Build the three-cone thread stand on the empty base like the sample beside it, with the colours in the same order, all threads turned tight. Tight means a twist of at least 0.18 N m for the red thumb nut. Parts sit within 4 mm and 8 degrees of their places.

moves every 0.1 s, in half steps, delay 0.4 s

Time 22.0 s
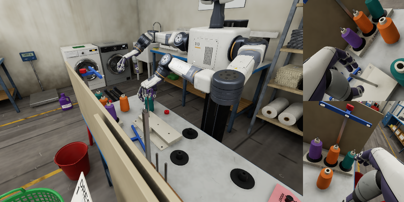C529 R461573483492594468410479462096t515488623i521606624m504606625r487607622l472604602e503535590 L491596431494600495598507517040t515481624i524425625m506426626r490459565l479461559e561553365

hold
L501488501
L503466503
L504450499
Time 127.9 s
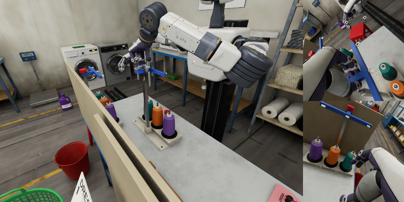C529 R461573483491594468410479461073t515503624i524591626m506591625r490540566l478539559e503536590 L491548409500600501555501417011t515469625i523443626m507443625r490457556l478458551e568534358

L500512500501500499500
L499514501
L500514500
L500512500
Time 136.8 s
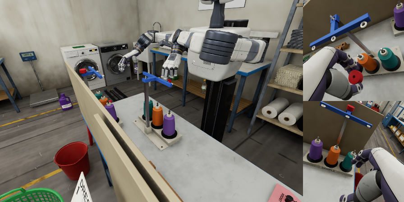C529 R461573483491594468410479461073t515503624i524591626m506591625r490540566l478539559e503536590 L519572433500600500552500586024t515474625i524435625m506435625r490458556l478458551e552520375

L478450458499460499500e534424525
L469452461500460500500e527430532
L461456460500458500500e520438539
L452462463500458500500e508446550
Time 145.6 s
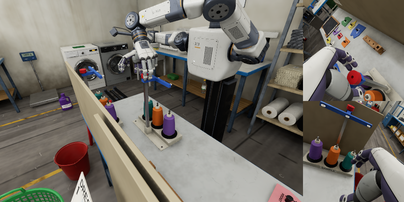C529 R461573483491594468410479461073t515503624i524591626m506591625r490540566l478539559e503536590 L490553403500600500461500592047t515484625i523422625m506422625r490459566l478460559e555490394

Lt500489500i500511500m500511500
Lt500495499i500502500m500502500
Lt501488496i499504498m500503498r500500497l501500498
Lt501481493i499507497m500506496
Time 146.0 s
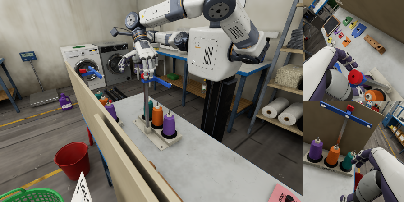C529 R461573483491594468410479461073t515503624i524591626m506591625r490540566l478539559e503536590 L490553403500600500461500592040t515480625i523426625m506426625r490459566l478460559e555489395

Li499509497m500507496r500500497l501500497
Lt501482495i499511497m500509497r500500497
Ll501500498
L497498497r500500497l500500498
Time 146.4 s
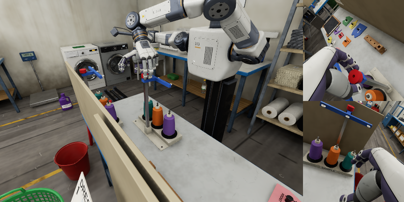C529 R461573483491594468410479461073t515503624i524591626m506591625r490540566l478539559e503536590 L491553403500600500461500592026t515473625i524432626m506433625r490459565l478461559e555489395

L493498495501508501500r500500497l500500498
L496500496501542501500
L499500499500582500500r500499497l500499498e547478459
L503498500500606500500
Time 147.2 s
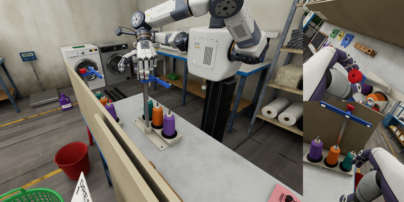C529 R461573483491594468410479461073t515503624i524591626m506591625r490540566l478539559e503536590 L490553403500600500496500600024t516472624i524432625m506433625r490459558l479460553e559488391

L500500500501612501500r499498499
L501500499501610501500
L500500497501608501500e549564430
L500500497500604500500
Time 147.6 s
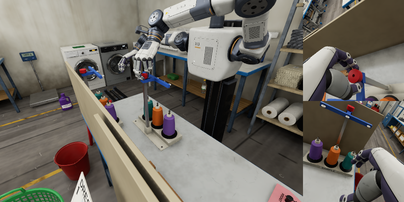C529 R461573483491594468410479461073t515503624i524591626m506591625r490540566l478539559e503536590 L490553403501600500566500575024t516472624i524432625m506434625r490458556l478459551e572487376

L499500499500600500500
L499500501500600500500
L497500500500598500500
L499500499500600500500
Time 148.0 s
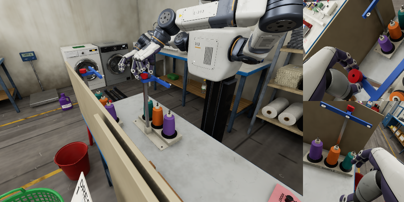C529 R461573483491594468410479461073t515503624i524591626m506591625r490540566l478539559e503536591 L490553402500600500599500511024t516472624i524432625m506434625r490457555l478459551e584498361

L500500500500606500500
L500500500500612500500
L499500501500614500500e415534541
L499500501500614500500
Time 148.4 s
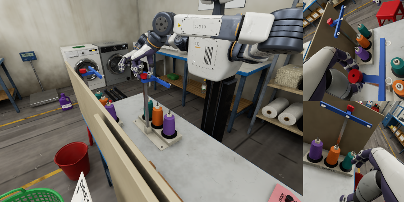C529 R461573483491594468410479461073t515503624i524591626m506591625r490540566l478539559e503536590 L490553402500600499585500447024t516472624i524432625m506434625r490457555l478459551e584512354

L500500503500614500500
L501500501500596500500
L501498501499560499500e450496546
hold
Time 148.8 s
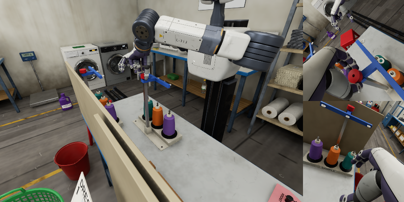C529 R461573483491594468410479461073t515503624i524591626m506591625r490540566l478539559e503536590 L490553402500600500526500404024t516472624i524432625m506434625r490457555l478459551e571523357

hold
hold
hold
hold
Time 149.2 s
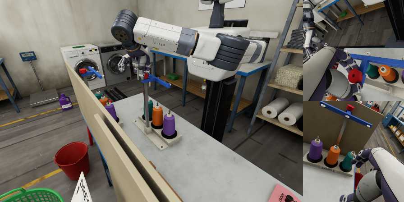C529 R461573483491594468410479461073t515503624i524591626m506591625r490540566l478539559e503536590 L490553402500600501473501404024t516472624i524432625m506434625r490457555l478459551e557525368

hold
L499498501
hold
hold
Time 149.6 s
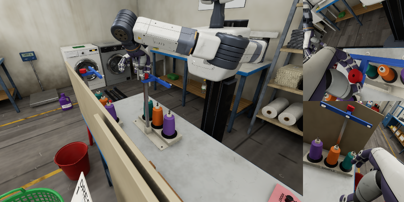C529 R461573483491594468410479461073t515503624i524591626m506591625r490540566l478539559e503536590 L490553402500600500473500404024t516472624i524432625m506434625r490457555l478459551e556524369

hold
L500498500500502500500t500489497i499506498m500505498
L501498499500504500500t500498500i500501500m500501500
L501498501500504500500t500502500i500498500m500498500
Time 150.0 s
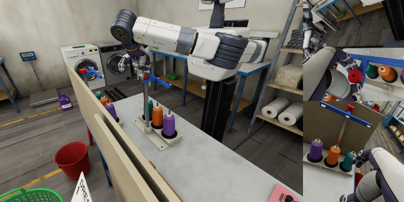C529 R461573483491594468410479461073t515503624i524591626m506591625r490540566l478539559e503536590 L490553402500600500473500404024t516472624i524432625m506434625r490457555l478459551e556524369

L501498501500496500500t500504500i500496500m500496500
L501500501500460500500t500508500i500492500m500492500r500501501l500501501
L501500499500418500500t499510500i500491500m500490500r500501502e567498440
L504500499500392500500i500495500m500493500r500502506l501502505
L504500499501386501500t499504500r500501504l501501504e599476436
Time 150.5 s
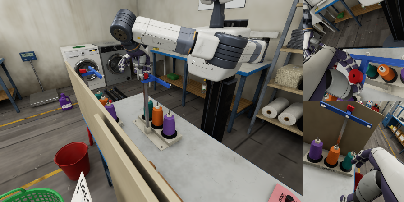C529 R461573483491594468410479461073t515503624i524591626m506591625r490540566l478539559e503536590 L490553402500600500471500404028t516474624i524431625m506432625r490457555l478459551e556524370

L504500502501386501500r500502507
L503500503501386501500r500501505l500500502
L501498504501390501500r500501505e567440484
L500498503500398503500r500500502l500500502e551420505
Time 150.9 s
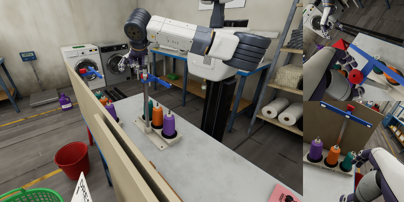C529 R461573483491594468410479461073t515503624i524591626m506591625r490540566l478539559e503536591 L490553402501600499524499403046t515484624i524422625m506423625r490458559l478460554e566524361

L501498501501400501500r500500501
L501500501501400501500l501500502e516414532
L500500503500400500500
L499500501500396500500
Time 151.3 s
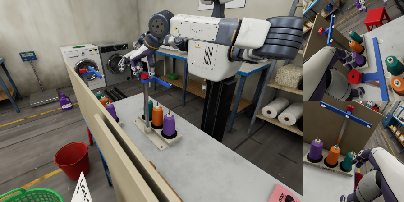C529 R461573483491594468410479461073t515503624i524591626m506591625r490540566l478539559e503536591 L490553403501600500584499445047t515484624i524423625m506422625r490460565l478461557e582516354

L499500501500392500500l500500501e460430569
L497500500500390500500
L499498501500386500500e437446588
L499500501500386500500
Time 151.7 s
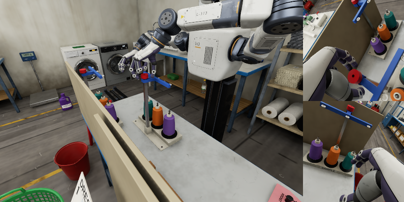C529 R461573483491594468410479461073t515503624i524591626m506591625r490540566l478539559e503536590 L491553403500600500600500509047t515484624i524423625m506422625r490460566l479461559e586499359

L499500501500384500500e426474593
L499500501500384497500
L500500503500384497500
L500502503501386499500e429522568
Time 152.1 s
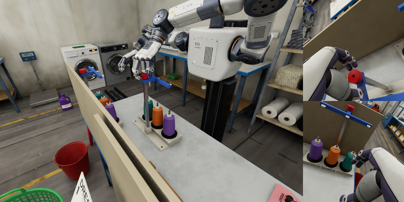C529 R461573483491594468410479461073t515503624i524591626m506591625r490540566l478539559e503536590 L490553403500600500567500574047t515484624i524423625m506422625r490460566l478461559e577487373

L500502503500402500500
L501500501500442500500e465524521
hold
hold
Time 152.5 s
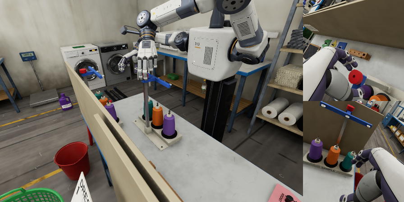C529 R461573483491594468410479461073t515503624i524591626m506591625r490540566l478539559e503536590 L490553403500600500496500600047t515484624i524423625m506422625r490460566l478461559e563485389

hold
hold
hold
L497502500
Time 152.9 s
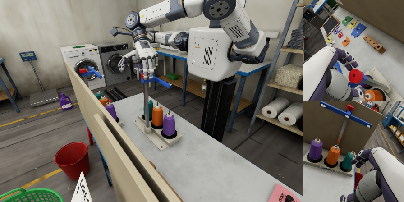C529 R461573483491594468410479461073t515503624i524591626m506591625r490540566l478539559e503536590 L490553403499600500461500592047t515484624i524423625m506422625r490460566l478461559e555489395

L499502499
hold
hold
hold
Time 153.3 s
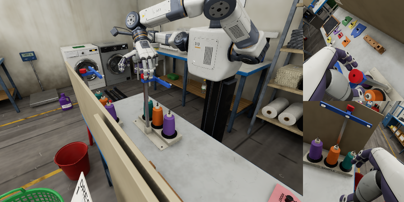C529 R461573483491594468410479461073t515503624i524591626m506591625r490540566l478539559e503536590 L490553403500600500461500592047t515484624i524423625m506422625r490460566l478461559e555489395

Lt500490500i500509501m500509501
Lt500488500i500511501m500511501
Lt500488500i500512500m500512500
Lt500497499i500503499m500502499
Lt501493498i499504498m500503498r500500499l501500499
Lt501484496i499507498m500506498r500500497l501500497
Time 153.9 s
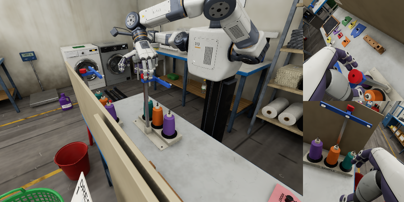C529 R461573483491594468410479461073t515503624i524591626m506591625r490540566l478539559e503536590 L490553403500600500461500592044t515483625i524424625m506424625r490460566l478461559e555489395

Lt502480494i498510497m500509497
Lt502482495r500500497
L500500500500516500500t502481495i498511498m499509497r500500497l501500498
L500500500500554500500t502483495l501500498
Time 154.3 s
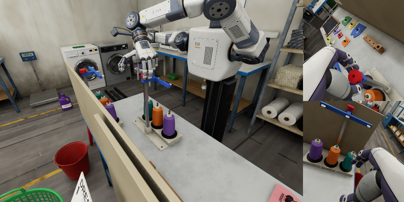C529 R461573483491594468410479461073t515503624i524591626m506591625r490540566l478539559e503536590 L490553403500600500461500592027t515474624i524432625m506432625r490460566l479461559e555489395

L500500500500590500500t501488497i499508498m500506498r500500497l500500498e550478454
L501500499500608500500r500500497l500500498
L501500499500614500500t500487497l500500498e569490428
L499500499500614500500t499486496r500499497l500499498
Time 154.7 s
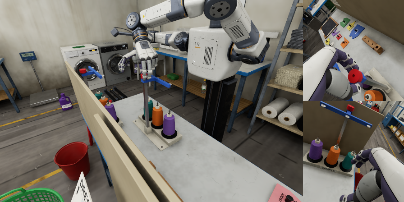C529 R461573483491594468410479461073t515503624i524591626m506591625r490540566l478539559e503536590 L490553403500600500468500595025t515473624i523433625m506433625r490460562l479460556e555489395

L499500499500614500500l500499498
L499500499500612500500t500485496i500509498e568534415
L500500497500612500500t500483495i499510498m499507498r500499499l500499499
L501500499500608500500t501481494m499508497
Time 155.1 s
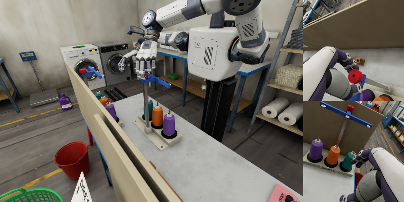C529 R461573483491594468410479461073t515503624i524591626m506591625r490540566l478539559e503536590 L490553403500600500539500592025t516473624i523433625m506434625r490460559l479460553e566486384

L500500500500606500500r500498499e544566435
L499500499500602500500i499511497m500508497
L499500499501600501500
L499500499501598499500t500484496i499510498m500507498r499499499
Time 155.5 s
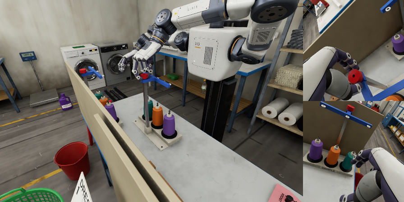C529 R461573483491594468410479461073t515503624i524591626m506591625r490540566l478539559e503536591 L490553403500600500592500540025t515473624i524433626m506434625r490459557l478459551e580491367

L499500499500600500500i499510497
L500500500500602500500t500483495
L499500501500608500500
L499500501500612500500e427548527
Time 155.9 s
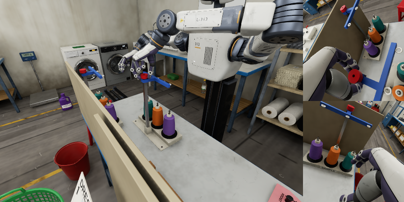C529 R461573483491594468410479461073t515503624i524591626m506591625r490540566l478539559e503536591 L490553403500600500596500473024t515473624i524433626m506434625r490458556l478459551e586505356

L499500501500614500500
L500500500500614500500t501481494i498510497m500508497
L500500500500614500500e408506571
L500500503500586500500
